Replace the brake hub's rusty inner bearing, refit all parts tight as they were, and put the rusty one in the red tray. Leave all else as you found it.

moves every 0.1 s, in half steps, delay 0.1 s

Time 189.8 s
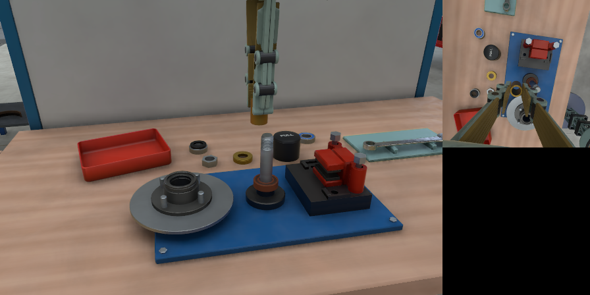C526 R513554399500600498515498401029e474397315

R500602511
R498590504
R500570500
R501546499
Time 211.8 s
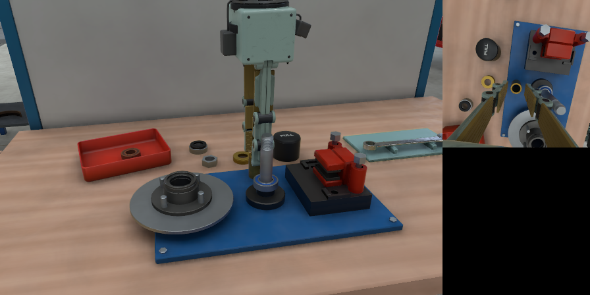C526 R513575401500600500516500401046e478408324

R500510500
hold
hold
R499500499500500500480
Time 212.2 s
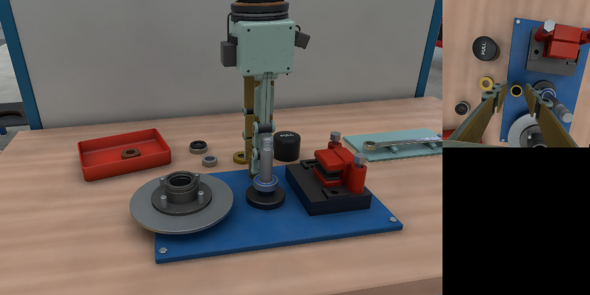C526 R513577401500600500516500401046e478409325

hold
hold
hold
hold
hold
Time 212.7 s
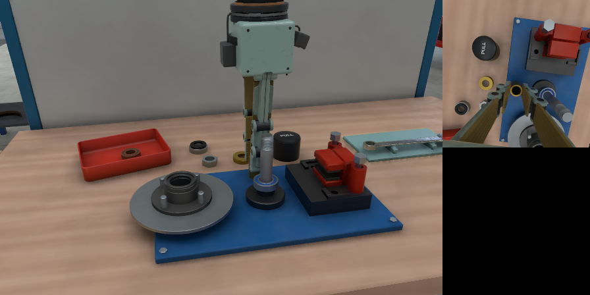C526 R513577401500600500516500401029e478409325

hold
R500492500500500500495
R500482500
R500468500
R500458500
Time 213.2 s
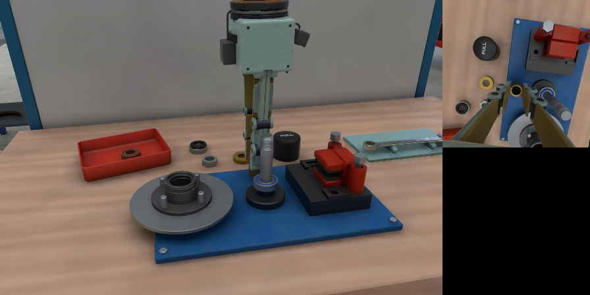C526 R513575401500600500516500401029e478407323

R501436499
R502416496
R502400490
R502400482
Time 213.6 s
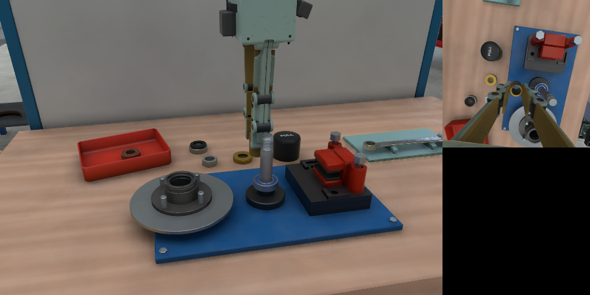C526 R513560400501600501516500401029e474398316

R504408466
R505420449
R508458432
R507492425
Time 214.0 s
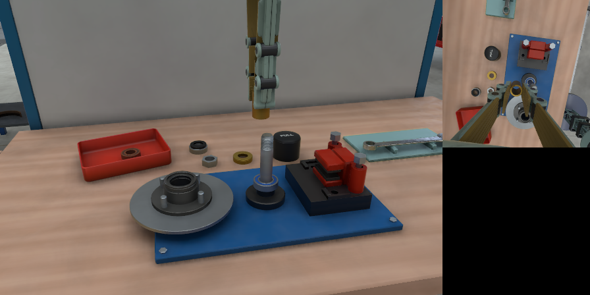C526 R514541391501600501516501401029e472386303

R506516445
R504520469
R500516489
hold
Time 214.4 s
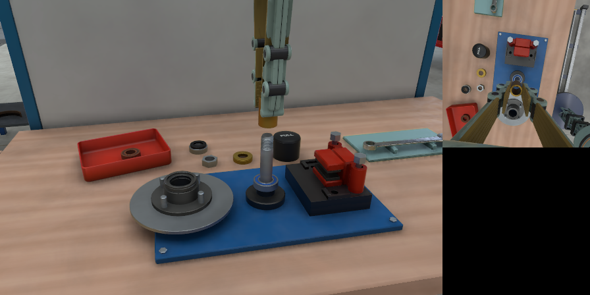C526 R515544381500600501516501401029e473384300

hold
hold
R500506500
R500514500
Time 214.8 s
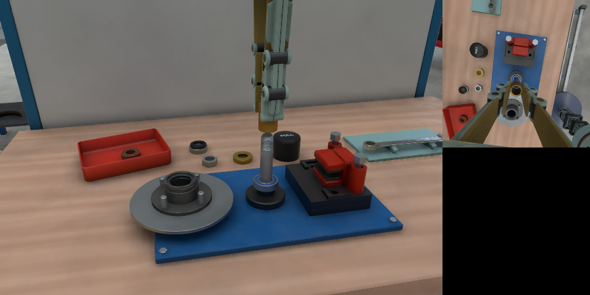C526 R515545381500600500516500401029e473385300

R500522500
R500526500
R500534500
R500544500
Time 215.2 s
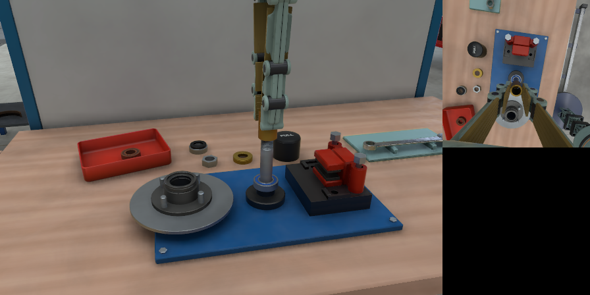C526 R515550381500600500516500401029e475387303

R500548500
R500548500
R500548500
R500546500
